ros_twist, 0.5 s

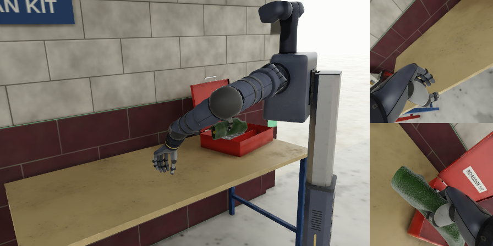R 449 -311 187, -4 -13 -99, 95 -31 0, 6, tips 18 40 122, 21 61 124, 4 61 124, -13 70 121, -28 78 109. L 432 372 195, -1 1 -100, -92 39 1, 24, tips 15 -27 124, 21 -66 125, 4 -66 125, -12 -67 121, -28 -69 109. Base. Camera -227 1323 697, 50 -83 -25, -86 -50 -4

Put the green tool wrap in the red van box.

right_twist: {linear: {x: -0.020, y: -0.113, z: -0.003}, angular: {x: 0.00, y: -0.01, z: 0.05}}
right_gripper: {position: 0.000}
right_thumb: {thumb_x: 0.000, thumb_y: 0.000, thumb_z: 0.000}
right_index: {index_x: 0.000, index_y: 0.000, index_z: 0.000}
right_middle: {middle_x: 0.000, middle_y: 0.000, middle_z: 0.000}
right_ring: {ring_x: 0.000, ring_y: 0.000, ring_z: 0.000}
right_little: {little_x: 0.000, little_y: 0.000, little_z: 0.000}
left_twist: {linear: {x: 0.000, y: 0.000, z: 0.000}, angular: {x: 0.00, y: 0.00, z: 0.00}}
left_gripper: {position: 0.024}
left_thumb: {thumb_x: 0.000, thumb_y: 0.000, thumb_z: 0.000}
left_index: {index_x: 0.000, index_y: 0.000, index_z: 0.000}
left_middle: {middle_x: 0.000, middle_y: 0.000, middle_z: 0.000}
left_ring: {ring_x: 0.000, ring_y: 0.000, ring_z: 0.000}
left_little: {little_x: 0.000, little_y: 0.000, little_z: 0.000}
cmd_vel: {linear: {x: 0.000, y: 0.000}, angular: {z: 0.000}}
